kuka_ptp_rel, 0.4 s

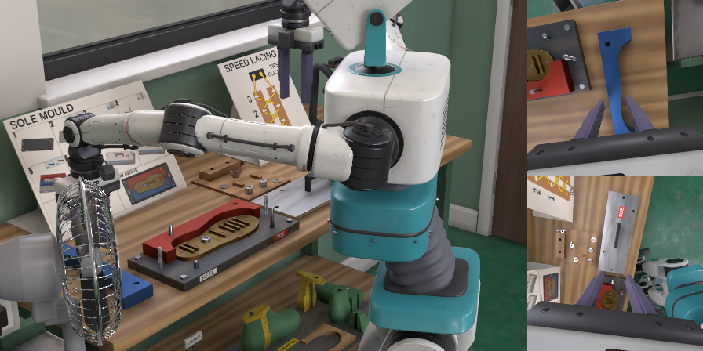R joints 124 75 -88 125 -61 113 -10, 299 -320 285, 0 0 -100, -91 41 0, 51. L joints 97 5 -123 40 -59 75 3, 625 124 64, 0 0 -100, 44 90 0, 51. Torso joints 336. Base. Camera -152 1599 887, 25 -89 -38, -97 -26 -1

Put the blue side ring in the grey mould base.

L: PTP_REL {A1 -2.59, A2 -0.52, A3 -0.25, A4 -1.45, A5 -0.69, A6 -1.71, A7 -0.54}
